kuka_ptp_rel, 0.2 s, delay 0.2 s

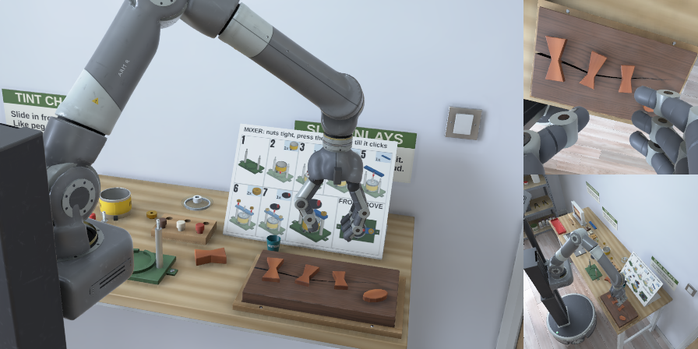R joints 10 33 -42 100 8 66 -16, 465 -367 195, 0 0 -100, 43 -90 0, 49, tips 0 -37 175, 30 35 178, 0 35 178, -30 36 178. Torso joints 816. Base. Camera -690 -768 833, 82 40 -40, 45 -89 3

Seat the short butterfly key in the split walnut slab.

END
